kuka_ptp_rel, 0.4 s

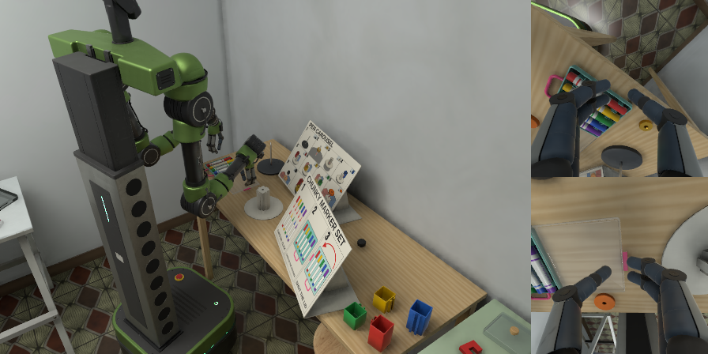R joints -4 -8 116 41 -89 118, 429 -118 53, 2 7 -100, -30 -95 -8, 21, tips 0 -20 146, 12 18 146, -12 18 146. L joints -6 6 104 -9 -76 -160, 541 184 56, -8 -7 -99, 97 24 -10, 24, tips 0 20 145, 12 -21 146, -12 -21 146. Torso joints 595. Base. Camera -739 -1257 1169, 62 55 -56, 64 -76 -3

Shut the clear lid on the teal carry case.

R: PTP_REL {A1 0.03, A2 0.07, A3 -0.10, A4 0.02, A5 -0.01, A6 -0.02}
R: GRIP(20.6)
L: PTP_REL {A1 -0.84, A2 -1.52, A3 0.42, A4 -1.40, A5 2.98, A6 -0.21}
L: GRIP(17.5)
L: SET_thumb({thumb_x 0.0, thumb_y -4.1, thumb_z -1.0})
L: SET_index({index_x 0.0, index_y 1.5, index_z -0.5})
L: SET_middle({middle_x 0.0, middle_y 1.6, middle_z -0.5})
